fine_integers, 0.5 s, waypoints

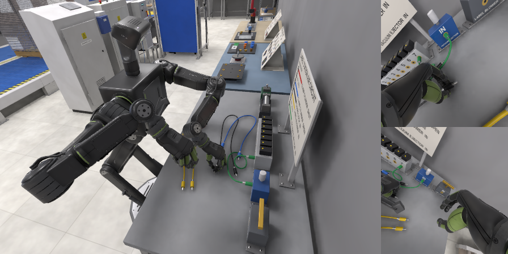R 348 -310 246, 0 0 -100, 100 -7 0, 24, tips 16 27 124, 24 66 125, 6 66 125, -10 40 66, -21 39 59. L 414 -111 15, 0 0 -100, -100 -3 0, 11, tips 15 -33 124, 24 -59 126, 6 -59 125, -10 -40 65, -21 -39 58. Base. Camera 542 -733 749, -28 74 -61, 95 30 -8
34789,-31041,24563,23018,21374,-32,2445,1556,2686,12439,2361,6620,12523,623,6644,12531,-992,4020,6607,-2095,3904,5927,41412,-11099,1491,22557,-21857,26,1104,1484,-3287,12432,2373,-5868,12560,595,-5915,12525,-967,-4010,6504,-2144,-3913,5848,0,0,0

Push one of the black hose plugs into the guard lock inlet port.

34716,-30948,24610,23008,21366,-31,2440,1521,2661,12438,2346,6555,12550,699,6715,12490,-992,4017,6570,-2105,3917,5885,41392,-9253,3654,22555,-21858,37,0,1672,-4992,11895,2196,-5008,12299,585,-5313,12289,-958,-4003,5906,-1998,-3914,5429,2,-36,-1
